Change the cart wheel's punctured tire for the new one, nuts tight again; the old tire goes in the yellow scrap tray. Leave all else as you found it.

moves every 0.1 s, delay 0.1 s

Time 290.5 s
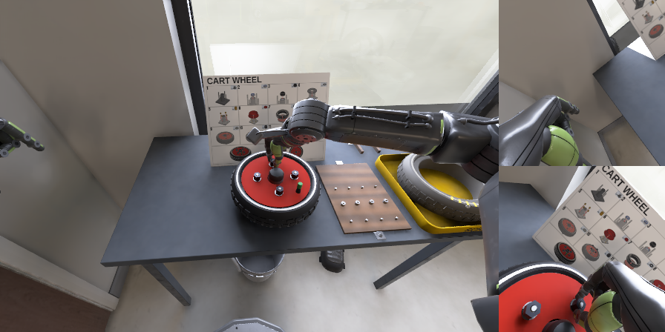C545 R517599358500600501472499596002t511534623i518559625m506544564r491541557l478541552e596547306 L391566319501600500507500400072t516512623i515395624m506456574r490460566l479461559e365549231 E496545

hold
hold
R501499499t510528488r500501499
hold
hold
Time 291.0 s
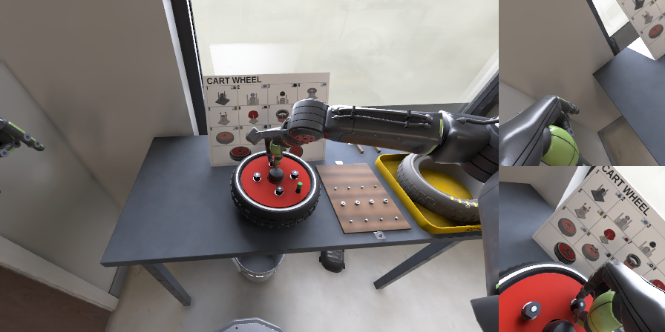C545 R516599358500600501472499596003t512534624i516559625m506545563r490542556l478542551e596547306 L391566319501600500507500400072t516512623i515395624m506456574r490460566l479461559e365549231 E496545

hold
R501499499
Rt511528488i504476489r500501500
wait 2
Rt510525490i503477490
Rt505512496i501489496
Rt500499500i499500500
Rt500497500i499502500
Rt500496500i500504500
hold
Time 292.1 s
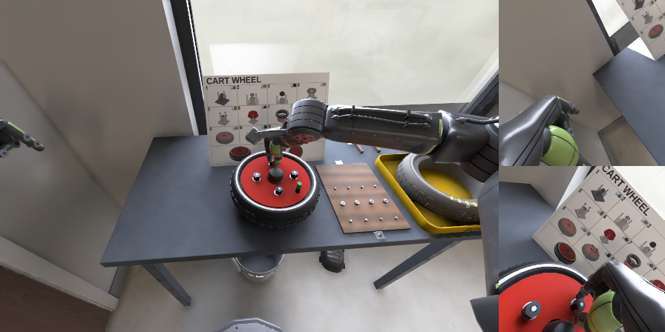C545 R516599358500600501472499596006t512531624i517561625m506545563r490543556l478542551e595547306 L391566319501600500507500400072t516512623i515395624m506456574r490460566l479461559e365550231 E496545

hold
Rt501498500i499501500m500499505r500500503l500500502
Rt502497500i498503500m500498507r500498506l501498505
R502490499i498504500m500499507r500499504l500499503
R503477499t502497500i499504500m500499504r500497504l501497504
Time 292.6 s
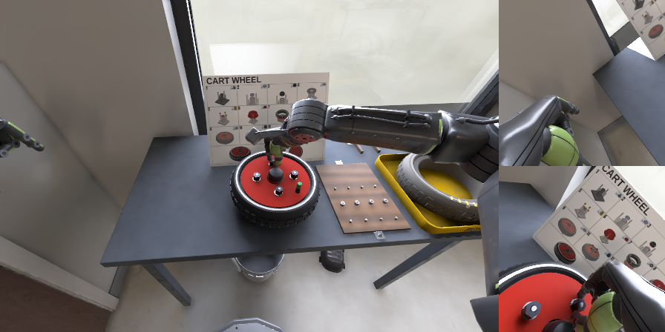C545 R516598358500600501472499596013t514527624i515566625m506543569r490541561l478540555e595546306 L391566319501600500507500400072t516512623i515395624m506456574r490460566l479461559e365549231 E496545

R505468497t501496500i499505500m500500502r500498504l500499504
R508466494499499500500i500503500m500500502r500499504l501499503
R517471486499497500500t501495500i500505500m500500502r500500502l500500502
R529480476500496500500t500497501i500503500m500500502r500501501
R537485468500495500500t500494501i500506500m500501502l500500501e538496468
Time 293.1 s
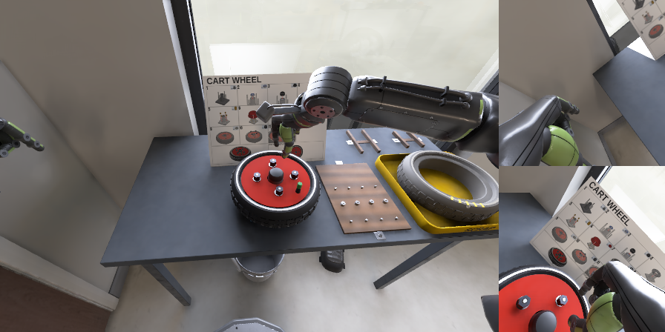C545 R522583353500600500469500595020t515522624i515572625m506542573r490540565l479539559e600541303 L391566319501600500507500400072t516512623i515395624m506456574r490460566l479461559e365550231 E496545

R540488465499495500500t500497500i500503500r500500501e539499463
R540490465499495500500t500494500i500506500e536502460
R539490465499494500500t500498500i500501500
R539490465499494500500t500494500i500506500
R540490465499494500500t500498500i500502500
